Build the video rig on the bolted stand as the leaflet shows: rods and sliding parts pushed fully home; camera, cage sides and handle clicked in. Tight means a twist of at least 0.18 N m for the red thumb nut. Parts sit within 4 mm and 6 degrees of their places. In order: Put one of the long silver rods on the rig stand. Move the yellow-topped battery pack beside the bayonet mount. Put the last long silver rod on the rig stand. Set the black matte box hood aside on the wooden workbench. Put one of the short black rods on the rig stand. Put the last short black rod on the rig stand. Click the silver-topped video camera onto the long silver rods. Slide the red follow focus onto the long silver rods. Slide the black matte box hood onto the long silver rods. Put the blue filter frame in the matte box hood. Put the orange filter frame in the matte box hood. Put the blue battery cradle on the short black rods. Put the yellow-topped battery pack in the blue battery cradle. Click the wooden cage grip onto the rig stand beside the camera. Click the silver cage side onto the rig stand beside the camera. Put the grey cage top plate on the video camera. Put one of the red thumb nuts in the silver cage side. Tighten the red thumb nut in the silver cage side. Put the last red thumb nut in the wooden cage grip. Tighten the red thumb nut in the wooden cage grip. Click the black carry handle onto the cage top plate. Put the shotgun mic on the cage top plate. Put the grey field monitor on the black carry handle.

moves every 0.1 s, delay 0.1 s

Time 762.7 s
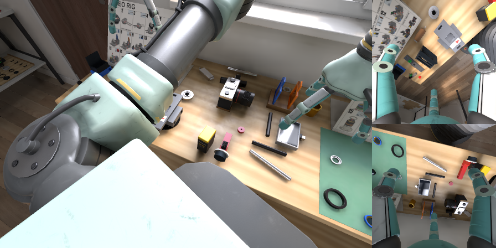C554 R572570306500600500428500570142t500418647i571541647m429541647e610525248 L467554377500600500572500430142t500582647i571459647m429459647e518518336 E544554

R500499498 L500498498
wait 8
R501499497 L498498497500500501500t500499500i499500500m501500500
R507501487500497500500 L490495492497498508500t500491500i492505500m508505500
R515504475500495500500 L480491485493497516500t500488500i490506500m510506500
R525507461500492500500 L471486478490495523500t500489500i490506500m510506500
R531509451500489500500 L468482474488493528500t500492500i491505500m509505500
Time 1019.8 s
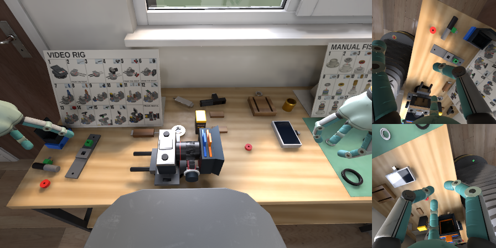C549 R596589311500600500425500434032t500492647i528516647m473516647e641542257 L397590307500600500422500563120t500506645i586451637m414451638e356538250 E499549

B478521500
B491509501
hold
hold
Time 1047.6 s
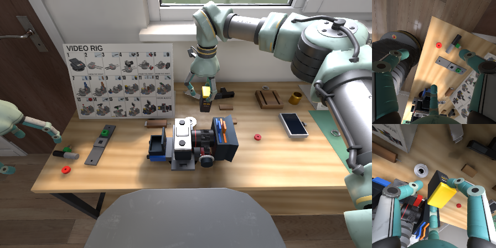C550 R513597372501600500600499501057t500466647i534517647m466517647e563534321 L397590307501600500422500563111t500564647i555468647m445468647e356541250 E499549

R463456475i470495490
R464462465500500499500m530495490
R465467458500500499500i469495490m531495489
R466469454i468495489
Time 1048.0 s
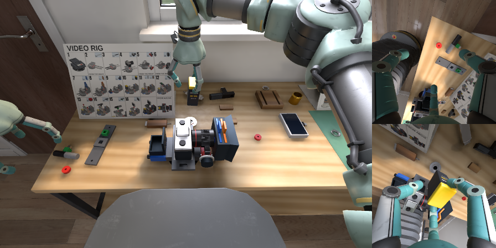C550 R500582364502600500600498501057t500466647i534517647m466517647e555524319 L397590307501600500422500563111t500564647i555468647m445468647e357541250 E499549

R466470453500500499500m532494489
R466470453i467495488m533494488
R465470454500500499500i466495488
R466470454m534494487e474484492
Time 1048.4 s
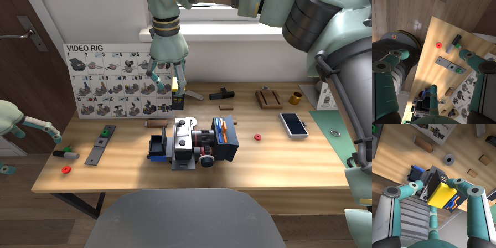C550 R488572348503600500600497501057t500466647i534517647m466517647e550516317 L397590307501600500422500563111t500564647i555468647m445468647e357541250 E499549

R466470453500500499500i465495487m535494487
R466470454500499499500i464495487
R466470454m536494486
R466470454499500499500i463494486m537494486
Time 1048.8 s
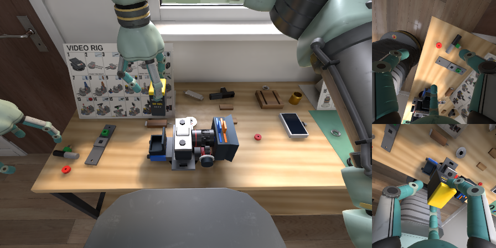C550 R475562332504600500600496502057t500466647i534518647m466517647e542509313 L398590307501600500422500563111t500564647i555468647m445468647e357541250 E499549

R466473454i462494486
R465478454500500499500i462494485m538494485
R474496467500500499500i461494485m539494485
R490521488m539494484
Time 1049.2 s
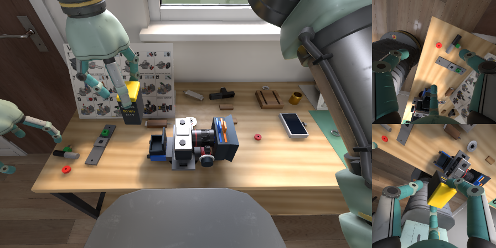C550 R463554317505600500600495502057t500466647i533517647m466517647e531503308 L398590307501600500422500563111t500564647i555468647m445468647e357540251 E499549

R505543510500500499500i460494484m540494484
R514553522m541493483
R517555525500500499500i459494483
R516554524500500499500m542493482e509540519
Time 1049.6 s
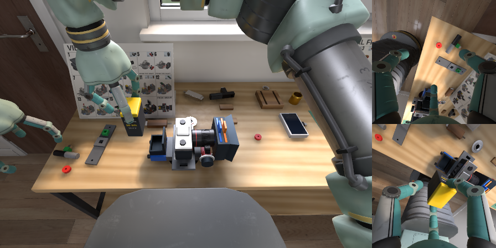C550 R463569320507600500600493502057t500466647i533517647m466517647e529510311 L398590307501600500422500563111t500564647i555468647m445468647e357540251 E499549

R515553522i458494483
R514551520500500499500i457494482m543493481
R512545517
R508537510
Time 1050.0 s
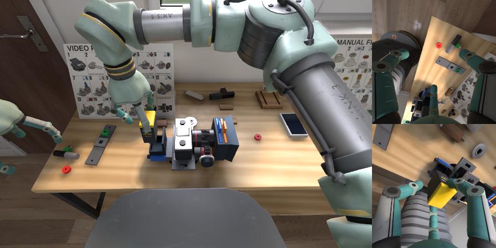C550 R468588328508600500600492502057t500466647i533517647m466517647e533523317 L398590307501600500422500563111t500564647i555468647m445468647e357541250 E499549

R504525504i457494481
R502512499m544494481
hold
Ri456494481
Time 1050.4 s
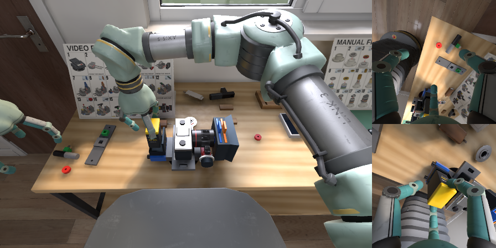C550 R469597330508600500600492502057t500466647i533518647m466518647e534530319 L398590307501600500422500563111t500564647i555468647m445468647e357541250 E499549

hold
hold
R501501499501500498500i456495480m544494480
R501504498501500497500m544495480
R501506498
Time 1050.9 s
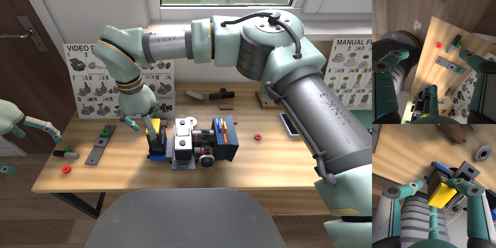C550 R469598330509600500600491502057t500466647i533518647m466518647e534531319 L398590307501600500422500563111t500564647i555468647m445468647e357541250 E499549

R501505498m545495480
R501505498
R501504498
R501502498m545495480
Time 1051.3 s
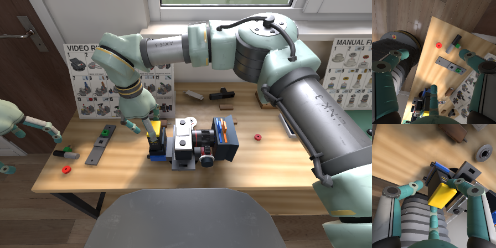C550 R470600330510599500599490501057t500466647i533518647m466518647e533532319 L398590307501600500422500563111t500564647i555468647m445468647e357541250 E499549

R501500499i455495480
hold
hold
Rm545495480
Ri455495480
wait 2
R501503499m545495480
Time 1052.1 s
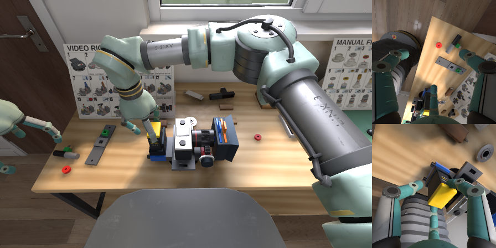C550 R469601330510599500599490502058t500466647i533519647m467519647e533533319 L398590307501600500422500563111t500564647i555468647m445468647e357541250 E499549

R501509499i455496480
R502511499
R502509499
hold
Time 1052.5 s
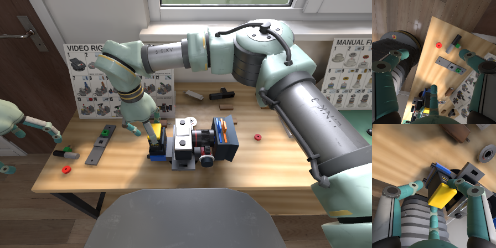C550 R469604330510599500599490502058t500466647i533519647m466519647e533534319 L398590307501600500422500563111t500564647i555468647m445468647e357541250 E499549

R501501499
Rm546496480
hold
hold
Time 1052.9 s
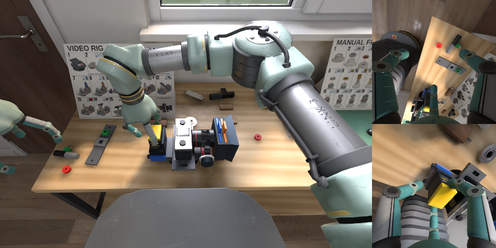C550 R469605330510599500599490502058t500466647i533519647m466519647e533535319 L398590307501600500422500563111t500564647i555468647m445468647e357541251 E499549

Rt500487500i505505500m495505500
Ri516509499m484509499
Ri520511499m480511499
Ri517509498m482508498
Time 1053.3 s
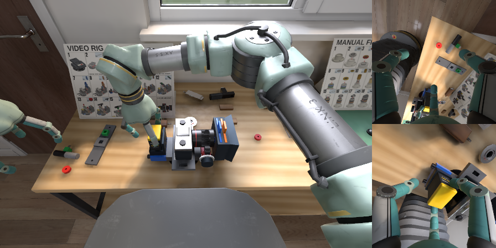C550 R470606330511599500599489502078t500455647i541524647m459524647e532535319 L398590307501600500422500563111t500564647i555468647m445468647e357541251 E499549

Ri500499500m500499500
Ri492495500m509495500
Ri490494501m511495501
Ri493497500m507497500
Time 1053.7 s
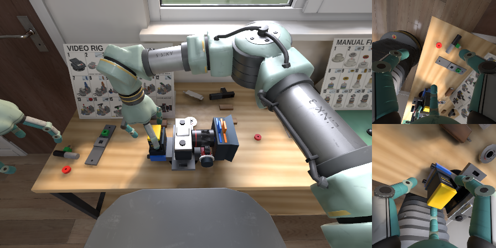C550 R470606330510599500599490502085t500453647i546526646m454526646e533535319 L398590307501600500422500563111t500564647i555468647m445468647e357541251 E499549

hold
Ri498499500
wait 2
R501492499
R501485499
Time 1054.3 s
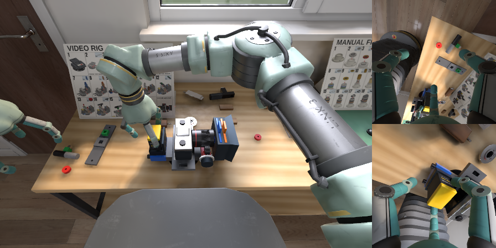C550 R470606330510599500599490502078t500453647i541523647m459524646e533535319 L398590307501600500422500563111t500564647i555468647m445468647e357541251 E499549

R501475499
R501469499
R501467499
R501471499
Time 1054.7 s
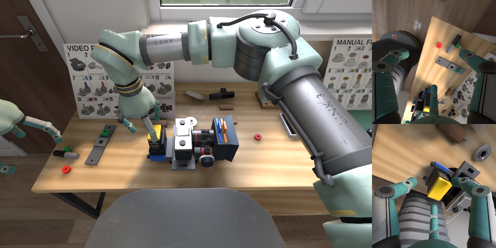C550 R469597330510599501599490502078t500453647i541523647m459524646e533531319 L398590307501600500422500563111t500564647i555468647m445468647e357541251 E499549

R501481498
R501490499
hold
hold
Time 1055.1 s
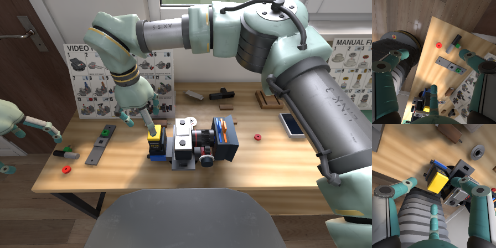C550 R469591330510599500599490502078t500453647i541523647m459524646e533526318 L398590307501600500422500563111t500564647i555468647m445468647e357541251 E499549

hold
R514497497501504500500 L512498507500498502500t500497500i496502500m504502500
R529495494501509500500 L523498515500495503500t500489500i490506500m511506500e510490531
R548493493501514501500 L538498526500492504500i489506500m511506500e518485549
R559492492501517501500 L547498532500489505500t500491500i490506500m511506500
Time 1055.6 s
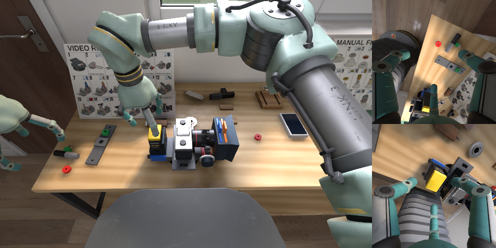C550 R473591329511599501599489497078t500453647i541523647m459524646e537525319 L401590310499600500421499561103t500560647i552470647m449470647e359539255 E499549

R565492490502519502500e564503504 L551500535501488506500t500495500i490506500m510506500
R565491489502520501500 L552503536501488506500t500496500i490506500m510506500
R565491488501520501500 L551508535501488506500t500495500i490506500m510506500
R565491488501520501500 L551512535502488505500t500490500i490506500m510506500
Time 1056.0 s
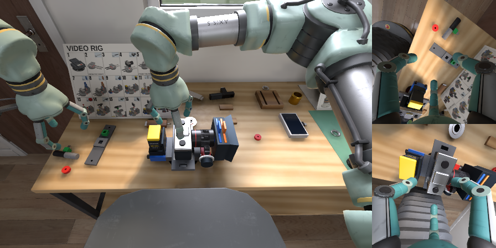C550 R494589326508600501597492475078t500453647i541523647m459524646e559525319 L417591321492600500413493550077t500550647i539478647m462478647e368534276 E499549

R565491489501520501500 L551514535502488505500t500488500i496502500m504503500
R566492489501520501500 L551515535502488506500t500488500i495502500m504502500
R566492489501521501500 L551516535502488506500t500498499i496502499m504502499
R566494489501521501500 L551516535503488506500t500493498i486508496m513507496
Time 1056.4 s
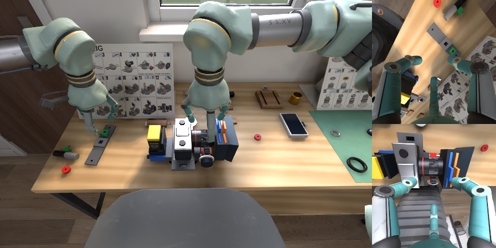C550 R517586323507600501588494452078t500453647i541523647m459524646e582525315 L434596334485599499408487536056t500538647i531482647m470483647e384535296 E499549

R566496489501520501500 L551516535503488506500t500497499i498502499m502501499
R565500489500520502500 L550517534503488506500t500490498i492505497m508505497
R565502489500520502500 L548521533504488506500t500499501i506497502m494497502
R565504489500520501500 L546526532504488506500
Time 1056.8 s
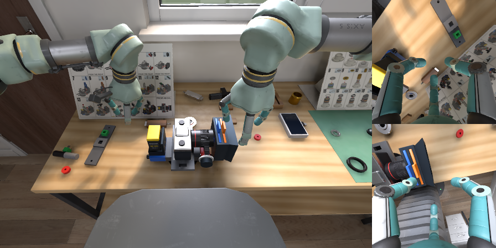C550 R539585319505600500573497432078t500453647i541523647m459524646e605526303 L451602347478597499405479522041t500532645i523487645m477486644e405538311 E499549

R565505489501520501500 L545530531504488505500t500503502
R564505489501520501500 L543531530504489505500
R564505489500520501500 L537527526504490505500
R563504489500520501500 L529521520504492504500
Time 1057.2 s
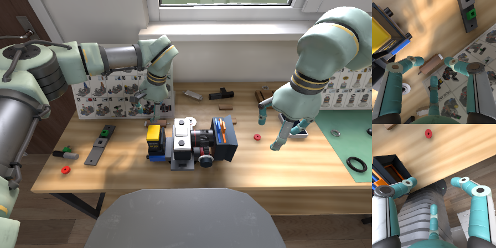C550 R562587316502600500554499416078t500453647i541523647m459524646e624531286 L467612359471596499404471507049t500533647i528484646m472484646e427545319 E499549

R563505489500520500500 L517513512
R561504490500520500500
R554503491500517500500
R544502492500514500500
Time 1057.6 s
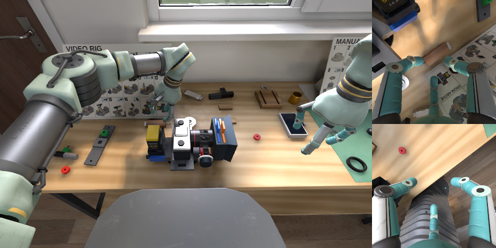C550 R585589313501600499532499405078t500453647i541523647m459524646e636537266 L475618365467595499405467499049t500533647i528484646m472484646e440549320 E499549

R527501495500509500500
R512500497
hold
hold
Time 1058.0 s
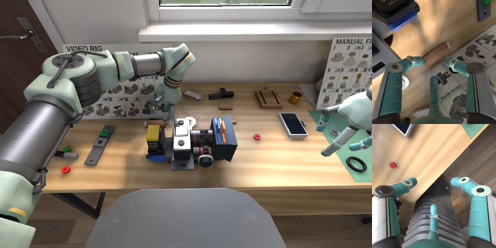C550 R597590311500600499519499402078t500453647i541523647m459524646e640540257 L475618365468595500405468499049t500533647i528484646m472484646e440549321 E499549

hold
hold
hold
R498498499
R497498499
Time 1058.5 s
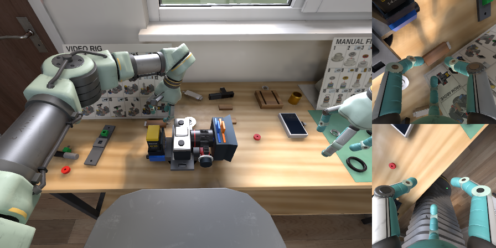C550 R597590311500600499519499402078t500453647i541523647m459524646e640540256 L475618365468595500405468499049t500533647i528484646m472484646e440549320 E499549

hold
hold
hold
Lt500512500i501499500m499499500
Lt500515500
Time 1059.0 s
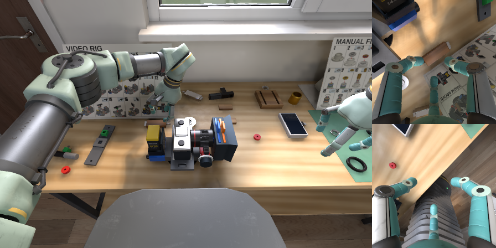C550 R596590311500600499519499402078t500453647i541523647m459524646e640540257 L475618365468595500405468499049t500533647i528484646m472484646e440549320 E499549

Lt500515500
Lt500511499
Lt500506500
hold
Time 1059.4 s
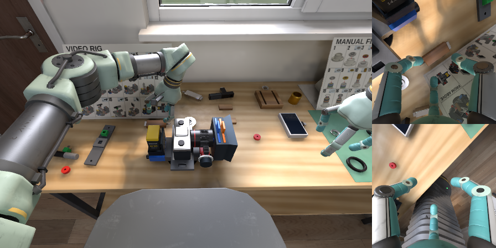C550 R596590311500600499519499402078t500453647i541523647m459524646e640540257 L475618365468595500405468499062t500549647i529483646m471483646e440549320 E499549

hold
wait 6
L496509499500499500500
L493519500
L492526500
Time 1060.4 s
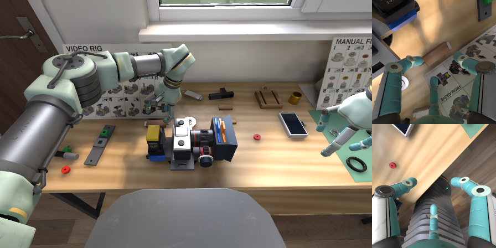C550 R596590311500600499519499402078t500453647i541523647m459524646e640540257 L474620365468595500405468498064t500552647i529483646m471483646e440550321 E499549

L492526500500499500500
L494524499
L495521499
L496513499
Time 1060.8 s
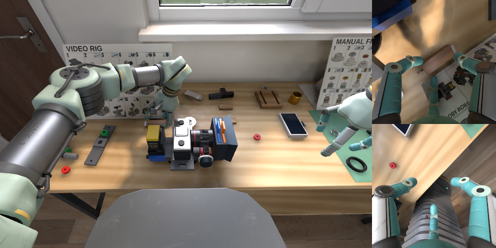C550 R596590311500600499519499402078t500453647i541523647m459524646e640540257 L472629365468595499405468498064t500552647i529483646m471483646e439556320 E499549

hold
L498501499m498500501
Lm497500501
Lm497500502
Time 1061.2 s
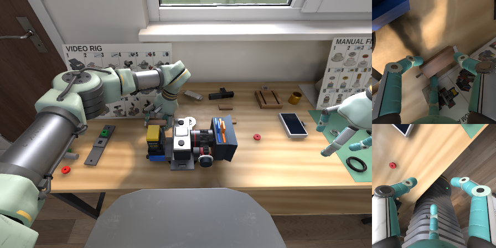C550 R596590311500600499519499402078t500453647i541523647m459524646e640540257 L471632365468595499405468498064t500552647i529483646m471483647e439559320 E499549

hold
Lm499500500
Lm501500499
Lm502500499
Li493504500m508504499
Lm508504500
Li493504500m508504500
hold
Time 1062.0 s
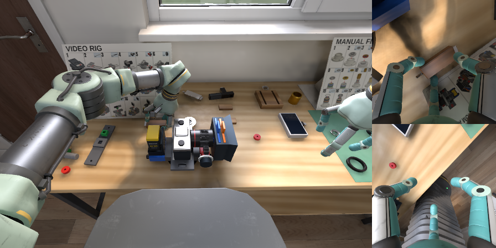C550 R596590311500600499519499402078t500453647i541523647m459524646e640540257 L472632365468595499405467497058t500552647i525486647m474486647e439559320 E499549

Li496502500m504502499
Li494503499m506502498
Li492503499m508503497
Li490503498m510503497
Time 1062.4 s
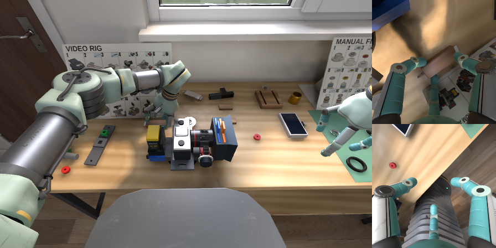C550 R596590311500600499519499402078t500453647i541523647m459524646e640540257 L472632365468595499405467497054t500552647i523488647m477487647e439559320 E499549

Li489502497m511502496
Li489500496m513502496
hold
hold
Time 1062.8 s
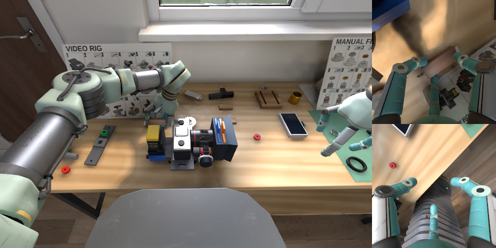C550 R596590311500600499519499402078t500453647i541523647m459524646e640540257 L472632365468595499405467497053t500552647i522489648m477488647e439559320 E499549

L496487499500500495500
L493475498500500490500
L487464499501500485500
L482462498501500484500
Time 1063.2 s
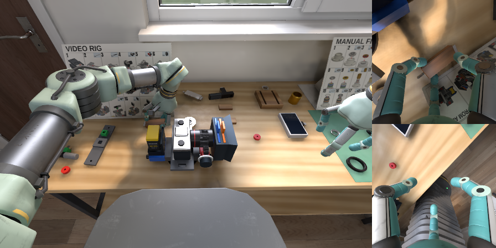C550 R596590311500600499519499402078t500453647i541523647m459524646e640540257 L471629365472596499404472497053t500552647i523488647m478488647e435557320 E499549

L478462498501500484500
L477463498500500485500
L479465498500500487500
L482468499500500490500
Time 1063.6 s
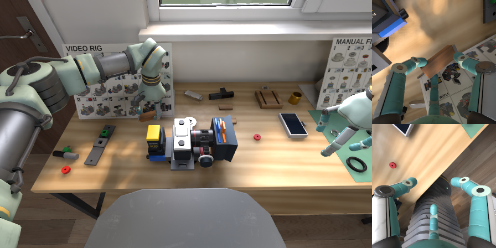C550 R596590311500600499519499402078t500453647i541523647m459524646e640540257 L465616365491600500400491497053t500552647i523488647m478488647e419552317 E499549

L489477499
hold
hold
hold
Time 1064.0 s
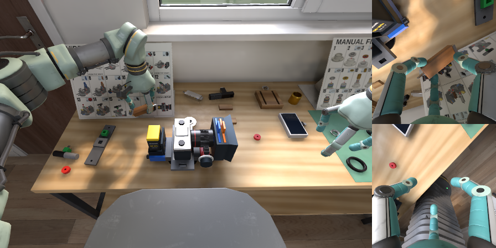C550 R597590311500600499519499402078t500453647i541523647m459524646e640540257 L461608365500600500400500497053t500552647i523488647m478488647e411548314 E499549

hold
hold
Lt500485500i497500498m502499499
Lt500494504i496500498m502498500
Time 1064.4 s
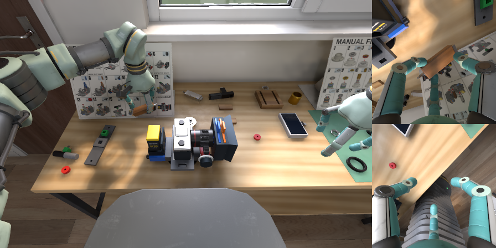C550 R597590311500600499519499402078t500453647i541523647m459524646e640540257 L461608365500600500400500497053t500552647i523488647m478488647e411548314 E499549

Lt500494503i494500497m503497499
Lt500494503i492500497m506498499
Lt500490501i491501497m508500497
Lt500489501i491501498m510503497
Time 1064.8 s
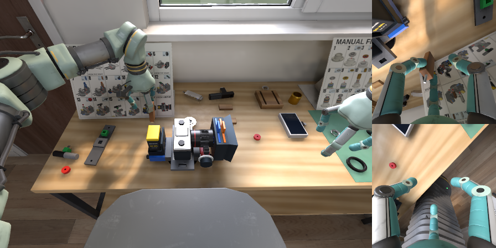C550 R596590311500600499519499402078t500453647i541523647m459524646e640540257 L461608365499600500400499497047t500541651i522487646m476485647e411548314 E499549

Lt500488500m512505496
Lt500487499i491501499m512505496
hold
hold
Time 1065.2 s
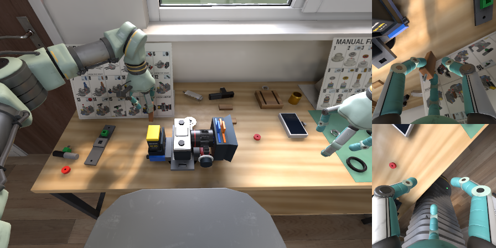C550 R596590311500600499519499402078t500453647i541523647m459524646e640540257 L461608365499600500400499497036t500525651i523487647m478488647e411548314 E499549

hold
hold
Lt500487497i494504498m504500500
Li491505496m506501500
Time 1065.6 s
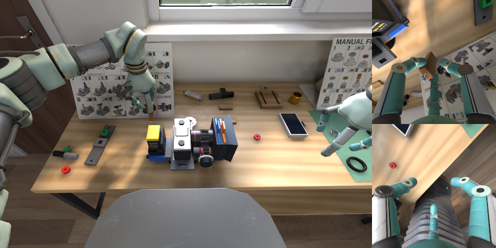C550 R596590311500600499519499402078t500453647i541523647m459524646e640540257 L461608365499600500400499497033t500522650i523487648m478488647e411548314 E499549

Lt500488497i489506496m508501499
Li487504495m512502497
Li486502495m514502495
Li485499495
